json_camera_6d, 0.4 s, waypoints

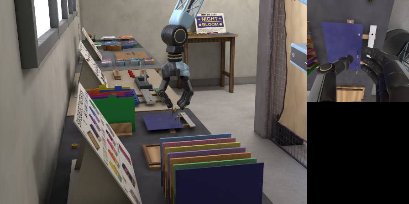R 92 3 1664, 3 97 25, 99 -7 14, 23, tips 0 -25 176, 30 22 178, 0 22 178, -30 22 178. Camera 526, -2 -97 -26
{"arm": {"position": [0.092, 0.003, 1.664], "rotation": [-0.152, -0.245, 0.957, 0.988, -0.067, 0.140], "gripper": 0.023, "thumb": [0.000, -0.025, 0.176], "index": [0.030, 0.022, 0.178], "middle": [0.000, 0.022, 0.178], "ring": [-0.030, 0.022, 0.178]}}

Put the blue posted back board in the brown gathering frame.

{"arm": {"position": [0.092, 0.030, 1.672], "rotation": [-0.152, -0.247, 0.957, 0.988, -0.065, 0.141], "gripper": 0.022, "thumb": [0.000, -0.024, 0.176], "index": [0.030, 0.022, 0.178], "middle": [0.000, 0.022, 0.178], "ring": [-0.030, 0.022, 0.178]}}
